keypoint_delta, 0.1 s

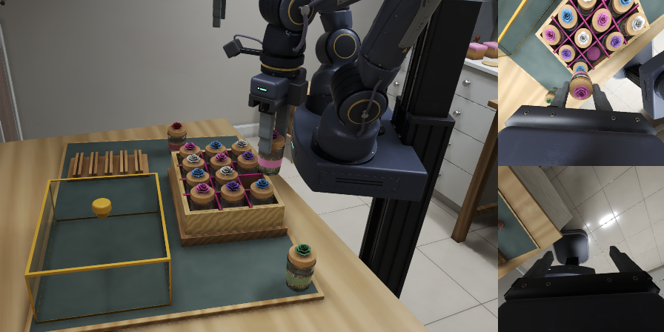R -67 261 1329, 0 100 0, 6 0 100, 110. L 65 333 697, 0 100 -1, 51 1 86, 44. Base. Camera 1384, 3 48 87, 100 -7 0

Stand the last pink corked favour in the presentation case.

R500500500500500500500500500 L483501541495499494505500510 B500500500
